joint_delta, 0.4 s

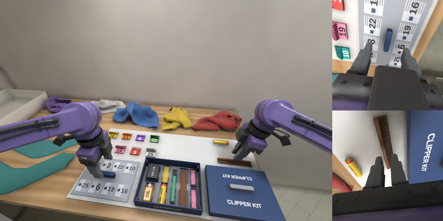R joints 107 74 81 111 -43 -104 -9, 466 -298 59, 4 20 -98, -98 20 0, 17. L joints 124 53 66 117 -38 -103 -10, 438 188 80, 0 0 -100, -98 19 0, 60. Torso joints 550. Base. Camera 137 -6 521, 80 -5 -59, -6 -100 0

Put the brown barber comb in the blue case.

R482505489506470533482518 B500500500
